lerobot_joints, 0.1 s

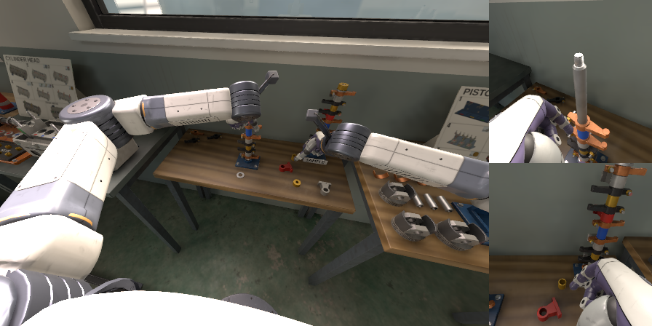R joints 87 43 -91 112 45 -66 112, 605 -94 180, 20 46 -87, 92 -39 0, 44, tips 15 6 125, 15 87 126, 6 44 74, -10 40 66, -21 39 60. L joints 92 33 -85 106 47 -94 131, 626 100 247, 39 -32 -87, -64 -77 0, 25, tips 15 -19 124, 15 -75 126, 6 -44 74, -10 -40 66, -22 -39 60. Torso joints 586. Base. Head 12 46. Camera 129 16 578, 68 15 -72, 21 -98 0
{"right_j1.pos": 87.1, "right_j2.pos": 43.4, "right_j3.pos": -90.7, "right_j4.pos": 111.9, "right_j5.pos": 45.0, "right_j6.pos": -66.5, "right_j7.pos": 111.8, "right_grip.pos": 46, "right_thumb_x.pos": 14.8, "right_thumb_y.pos": 6.4, "right_thumb_z.pos": 124.9, "right_index_x.pos": 15.4, "right_index_y.pos": 87.1, "right_index_z.pos": 125.6, "right_middle_x.pos": 6.4, "right_middle_y.pos": 43.7, "right_middle_z.pos": 74.3, "right_ring_x.pos": -10.0, "right_ring_y.pos": 40.1, "right_ring_z.pos": 65.9, "right_little_x.pos": -21.1, "right_little_y.pos": 38.7, "right_little_z.pos": 59.6, "left_j1.pos": 92.3, "left_j2.pos": 32.7, "left_j3.pos": -85.4, "left_j4.pos": 106.4, "left_j5.pos": 47.0, "left_j6.pos": -93.9, "left_j7.pos": 130.7, "left_grip.pos": 26, "left_thumb_x.pos": 15.1, "left_thumb_y.pos": -19.2, "left_thumb_z.pos": 124.3, "left_index_x.pos": 14.8, "left_index_y.pos": -74.6, "left_index_z.pos": 125.6, "left_middle_x.pos": 6.3, "left_middle_y.pos": -43.6, "left_middle_z.pos": 74.1, "left_ring_x.pos": -10.3, "left_ring_y.pos": -40.1, "left_ring_z.pos": 65.8, "left_little_x.pos": -21.7, "left_little_y.pos": -39.4, "left_little_z.pos": 59.7, "t1.pos": 585.7, "forward.pos": 0.0, "left.pos": 0.0, "turn_left.pos": 0.0, "pan.pos": 12.2, "tilt.pos": 46.0}

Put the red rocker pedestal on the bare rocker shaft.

{"right_j1.pos": 82.8, "right_j2.pos": 34.8, "right_j3.pos": -93.1, "right_j4.pos": 105.5, "right_j5.pos": 36.3, "right_j6.pos": -75.0, "right_j7.pos": 126.7, "right_grip.pos": 47, "right_thumb_x.pos": 14.9, "right_thumb_y.pos": 5.7, "right_thumb_z.pos": 124.8, "right_index_x.pos": 15.4, "right_index_y.pos": 87.6, "right_index_z.pos": 125.5, "right_middle_x.pos": 6.4, "right_middle_y.pos": 43.7, "right_middle_z.pos": 74.4, "right_ring_x.pos": -10.0, "right_ring_y.pos": 40.1, "right_ring_z.pos": 65.8, "right_little_x.pos": -20.8, "right_little_y.pos": 38.7, "right_little_z.pos": 59.6, "left_j1.pos": 92.2, "left_j2.pos": 38.4, "left_j3.pos": -84.6, "left_j4.pos": 110.2, "left_j5.pos": 48.0, "left_j6.pos": -93.9, "left_j7.pos": 129.6, "left_grip.pos": 25, "left_thumb_x.pos": 15.5, "left_thumb_y.pos": -19.0, "left_thumb_z.pos": 124.3, "left_index_x.pos": 14.6, "left_index_y.pos": -74.4, "left_index_z.pos": 125.6, "left_middle_x.pos": 6.3, "left_middle_y.pos": -43.6, "left_middle_z.pos": 74.3, "left_ring_x.pos": -10.4, "left_ring_y.pos": -40.1, "left_ring_z.pos": 64.8, "left_little_x.pos": -21.0, "left_little_y.pos": -39.2, "left_little_z.pos": 59.0, "t1.pos": 589.5, "forward.pos": 0.0, "left.pos": -0.2, "turn_left.pos": 0.0, "pan.pos": 12.3, "tilt.pos": 46.0}
